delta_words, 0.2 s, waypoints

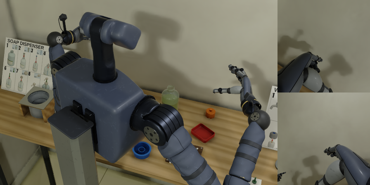R 318 856 1104, -72 18 67, 57 -40 72, 96, tips 15 -12 123, 21 106 124, 4 106 125, -13 107 122, -28 104 102. L -188 883 1503, 98 18 8, 10 -12 -99, 71, tips 15 12 123, 15 -104 124, 6 -44 78, -10 -40 70, -22 -39 64. Base. Camera 2201, 0 64 77, 100 1 0

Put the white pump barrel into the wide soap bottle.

R right 0 L right 0 close 2t500498501i500502501m500500496r500500496l501500495 B500500500
